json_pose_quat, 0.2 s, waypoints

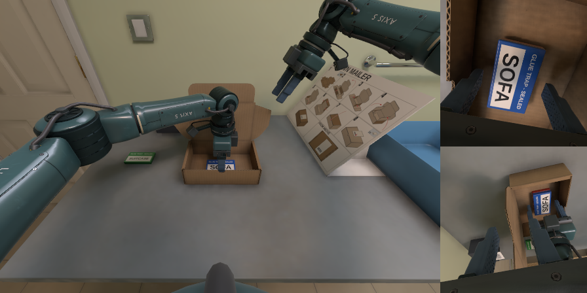R 597 -170 234, 3 42 -91, -100 -1 -4, 40. L 522 -4 36, 0 1 -100, 100 -1 0, 77. Base. Head 0 38. Camera 116 0 417, 79 0 -61, 0 -100 0
{"right": {"position": [0.597, -0.170, 0.234], "rotation": [0.166, -0.696, 0.684, 0.140], "gripper": 0.040}, "left": {"position": [0.522, -0.004, 0.036], "rotation": [0.005, -0.710, -0.704, -0.005], "gripper": 0.077}, "base": [0.000, 0.000, 0.000], "head": [0.000, 0.658]}

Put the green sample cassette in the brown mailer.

{"left": {"position": [0.522, -0.001, 0.079], "rotation": [0.004, -0.710, -0.705, -0.006], "gripper": 0.081}}
